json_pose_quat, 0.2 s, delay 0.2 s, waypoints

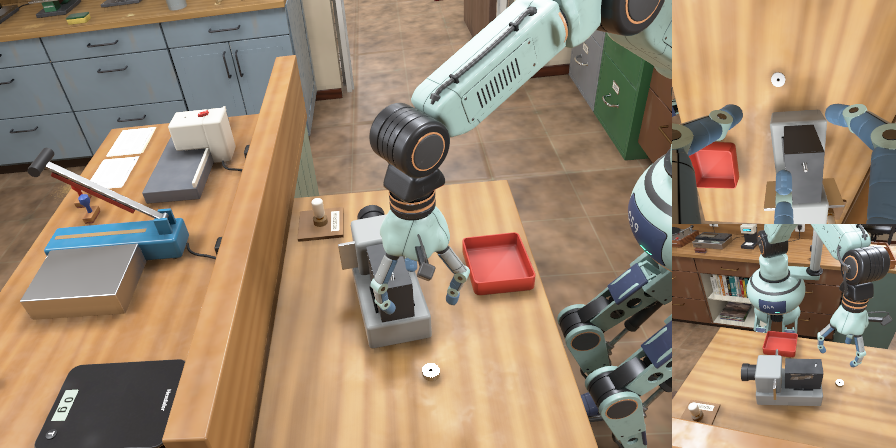R 538 284 978, 1 0 -100, 88 -48 1, 87, tips 0 -52 146, 45 26 147, -45 26 146. Base. Camera 603 901 1594, 5 -79 -61, -99 4 -13
{"arm": {"position": [0.538, 0.284, 0.978], "rotation": [0.004, 0.860, 0.510, 0.002], "gripper": 0.087, "thumb": [0.000, -0.052, 0.146], "index": [0.045, 0.026, 0.147], "middle": [-0.045, 0.026, 0.146]}, "base": [0.000, 0.000, 0.000]}

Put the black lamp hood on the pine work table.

{"arm": {"position": [0.563, 0.213, 0.988], "rotation": [0.003, 0.993, 0.119, 0.001], "gripper": 0.088}}
